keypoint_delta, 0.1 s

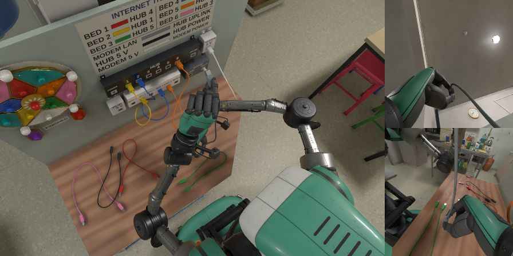R 121 974 302, 25 90 -36, -81 0 -58, 2, tips 15 34 124, 16 58 125, 7 44 65, -10 41 57, -22 41 52. L 93 503 332, 16 -37 92, -26 88 40, 1, tips 15 -35 124, 16 -58 126, 6 -45 63, -10 -43 56, -22 -42 51. Base. Camera 1099, 9 92 39, 100 -9 0

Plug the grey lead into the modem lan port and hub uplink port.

R515476500486507511493507516t504528488i506472486m500500498r499501499l500500499 L497521499497499500494507505t502487496i502513496m500500500r500501500l500500500 B500500500
